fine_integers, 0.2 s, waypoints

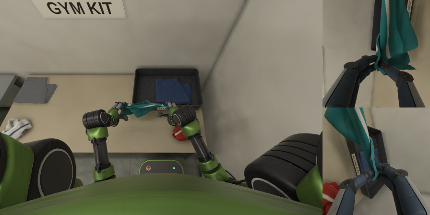R 447 -40 325, 80 20 -56, 59 -14 79, 0, tips 0 -7 143, 12 2 145, -12 0 145. L 446 217 328, 83 -23 -50, -51 0 -86, 0, tips 0 11 146, 12 -5 147, -12 -4 147. Base. Head 0 64. Camera 93 0 1028, 44 0 -90, 0 -100 0
44738,-4035,32515,17451,16885,11153,0,0,-716,14338,1151,170,14482,-1152,-29,14520,44603,21706,32818,-15350,17520,-11218,0,0,1065,14567,1151,-488,14674,-1151,-352,14728,0,0,0,-13,11165

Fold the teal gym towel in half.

46243,-4499,35857,15233,17604,11525,52,0,2015,12543,1152,-1924,13171,-1151,-2205,13190,46126,22728,36080,-15142,17548,-11491,0,0,-2276,12457,1151,2025,13162,-1152,2370,13082,-36,-2,-1,-20,11165
